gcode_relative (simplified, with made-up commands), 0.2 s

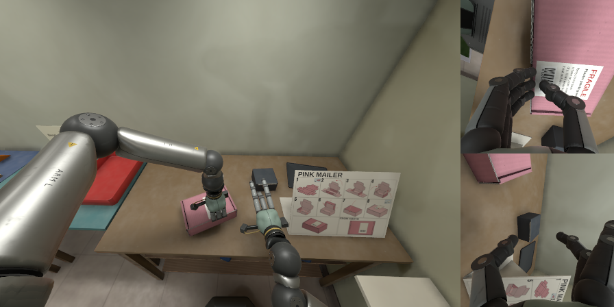R 461 -117 180, 91 8 -41, 40 16 90, 65, tips 0 -42 145, 23 103 129, 0 40 147, -23 102 129. L 469 59 91, 0 0 -100, 93 38 0, 5, tips 0 13 145, 23 -11 147, 0 -11 146, -23 -11 147. Base. Head 0 41. Camera 137 -1 732, 75 0 -66, 0 -100 0

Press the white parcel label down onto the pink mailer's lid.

T1 G91 G1 X0.0 Y0.0 Z0.0 A0.0 B0.0 C0.0 S65.2
T2 G91 G1 X-0.1 Y-0.3 Z-6.6 A0.0 B0.0 C0.0 S5.8
